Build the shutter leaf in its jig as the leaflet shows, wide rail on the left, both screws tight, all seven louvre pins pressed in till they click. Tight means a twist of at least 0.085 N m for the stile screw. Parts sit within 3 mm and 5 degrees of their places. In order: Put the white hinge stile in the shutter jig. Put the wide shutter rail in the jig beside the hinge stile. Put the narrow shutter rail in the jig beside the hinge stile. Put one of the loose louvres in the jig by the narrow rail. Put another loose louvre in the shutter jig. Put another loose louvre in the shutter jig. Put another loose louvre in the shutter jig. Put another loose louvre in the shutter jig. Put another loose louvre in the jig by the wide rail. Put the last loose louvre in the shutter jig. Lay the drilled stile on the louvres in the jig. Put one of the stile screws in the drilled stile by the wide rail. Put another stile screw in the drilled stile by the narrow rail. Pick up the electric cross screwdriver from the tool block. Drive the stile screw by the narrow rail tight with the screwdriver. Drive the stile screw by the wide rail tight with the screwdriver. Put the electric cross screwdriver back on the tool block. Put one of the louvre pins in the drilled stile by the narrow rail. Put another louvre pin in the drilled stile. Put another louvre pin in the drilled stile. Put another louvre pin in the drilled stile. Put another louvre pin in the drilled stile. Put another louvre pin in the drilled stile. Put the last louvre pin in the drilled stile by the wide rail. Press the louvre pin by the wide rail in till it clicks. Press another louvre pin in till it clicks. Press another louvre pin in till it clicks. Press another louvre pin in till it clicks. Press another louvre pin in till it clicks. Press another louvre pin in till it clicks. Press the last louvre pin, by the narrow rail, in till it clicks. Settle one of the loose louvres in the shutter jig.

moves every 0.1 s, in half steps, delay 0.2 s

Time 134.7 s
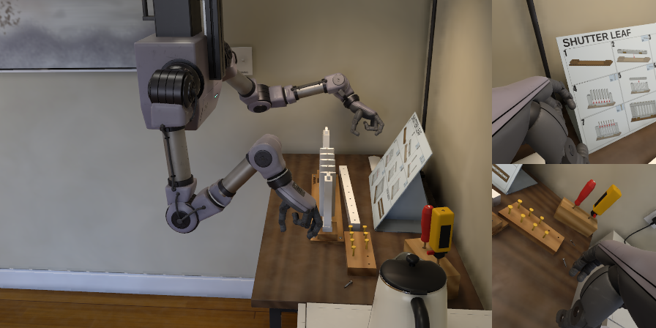C523 R530679564486599497597513481054t515512624i524581626m505581625r489540566l473538559e455678591 L612680739493588453403505523035t516488613i524419614m505457574r489460566l473462559e510645762

L548582561548490495500
L542570558542490496500
L529556551534492499500
L520540542524494498500
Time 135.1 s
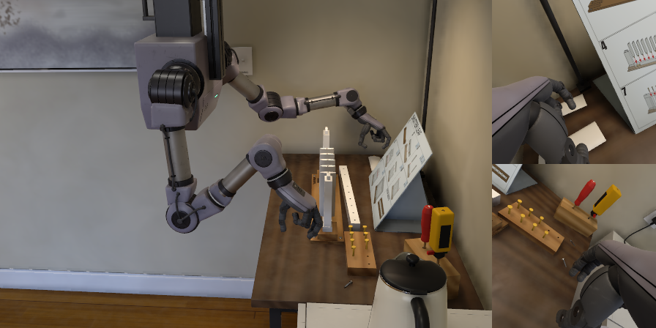C523 R530679563487599497597513481054t515512624i524581626m505581625r489540566l473538559e455678591 L622697754499598482401501516035t516488613i524419614m505457574r489460566l473462559e520650748

L513528529518496498500
L508520517512498499500
L505512510
L503506506504500500500
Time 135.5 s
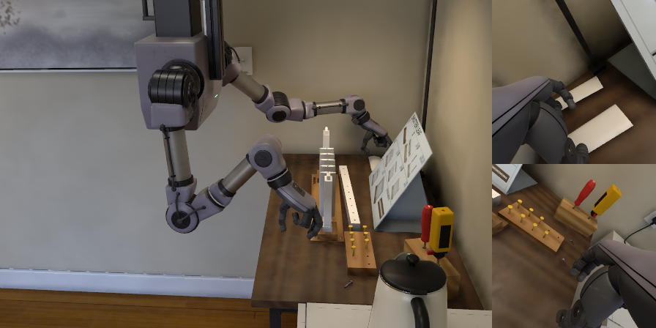C523 R530679564486599497597513481054t515512624i524581626m505581625r489540566l473538559e455678590 L626705762499600498401500512035t516488613i524419614m505457574r489460566l473462559e527648742

hold
hold
hold
L500514500
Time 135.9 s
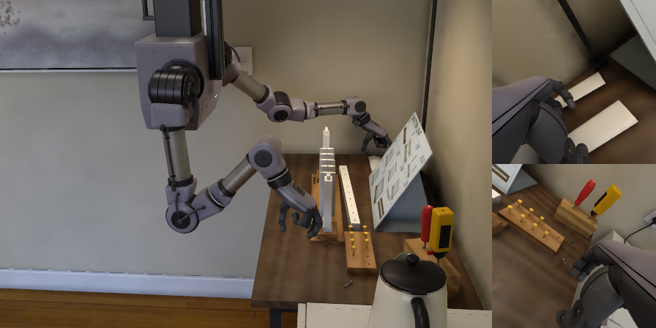C523 R530679563486599497597513481054t515512624i524581626m505581625r489540566l473538559e455678590 L627706764500600500401500512035t516488613i524419614m505457574r489460566l473462559e528648741

L502528502500500498500
L502536500
L500538500
L500536500
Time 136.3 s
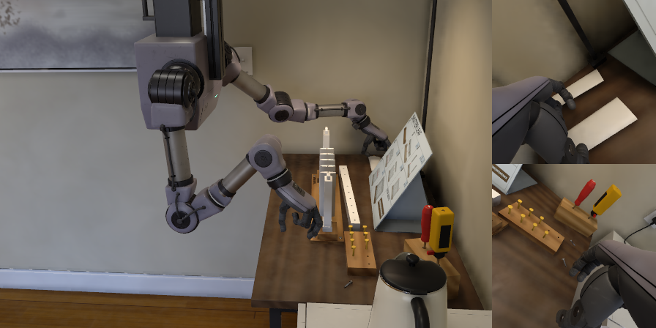C523 R530679563486599497597513481054t515512624i524581626m505581625r489540566l473538559e455678590 L627710764500600500401500512035t516488613i524419614m505457574r489460566l473462559e529648740

L500530500
L500524500
L500516500
L500510500
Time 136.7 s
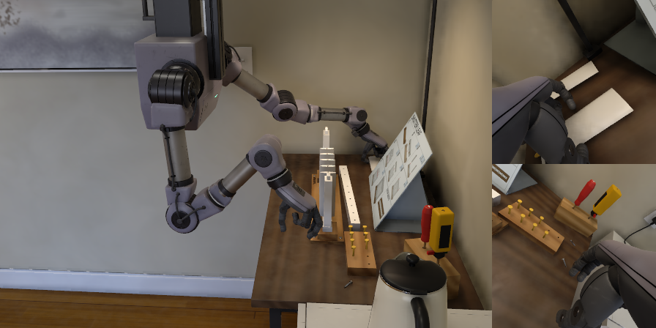C523 R530679563486599497597513481054t515512624i524581626m505581625r489540566l473538559e455678590 L627717764500600500401500512035t516488613i524419614m505457574r489460566l473462559e532646737

hold
Lt499500501
hold
Lt499498498i500502498
L496512498t499494496i499505496
L496514498
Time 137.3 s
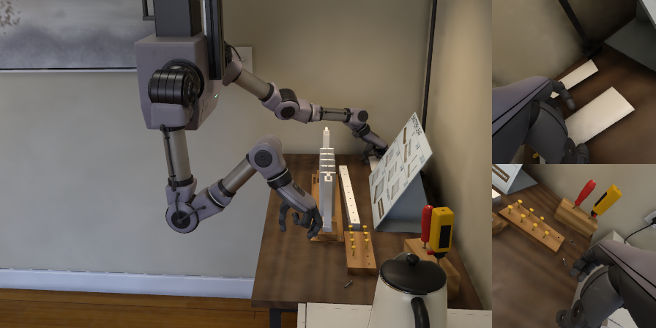C523 R530679564486599497597513481054t515512624i524581626m505581625r489540566l473538559e455678590 L628717764501600500401501512035t516488612i524420614m505457574r489460566l473462559e534644736

L498512500t500495498i500505498
L498510500i500499500
Lt500495500i500502500
Lt501491499i500504499m500500497r500500497l500500498
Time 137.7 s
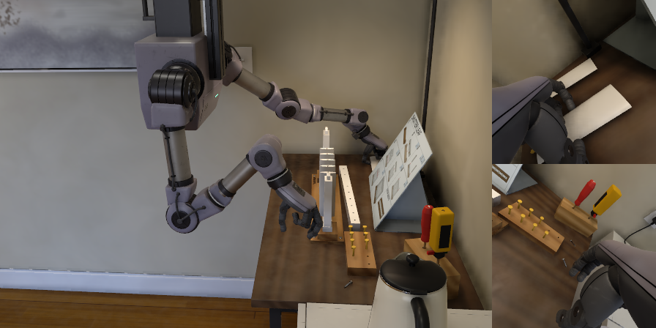C523 R530679564486599497597513481054t515512624i524581626m505581625r489540566l473538559e455678590 L628719764501600500401501512028t515483608i524424609m505457574r489460566l473462559e535643736

Lt501490499i500506499
Lm500500497r500500497l500500497
L496498498i500507499m500500497r500500497
L496488498m500500497l500500498
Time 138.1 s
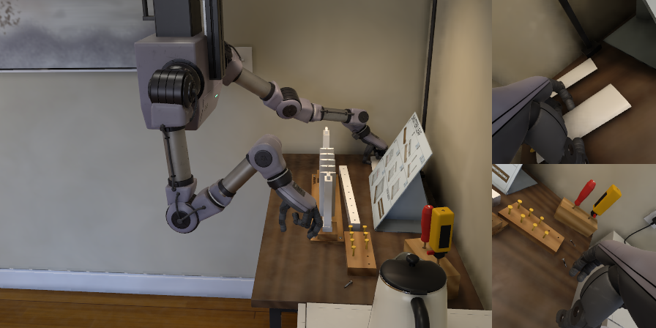C523 R530679564487599497597513481054t515512624i524581626m505581625r489540566l473538559e455678590 L628719764501600500401501512026t515481608i524424609m505456571r489460563l473462557e535643735

L496474500m500500497r500500497l500500498
L498464500
L500458502m500500497r500499497l500499498
L500454500
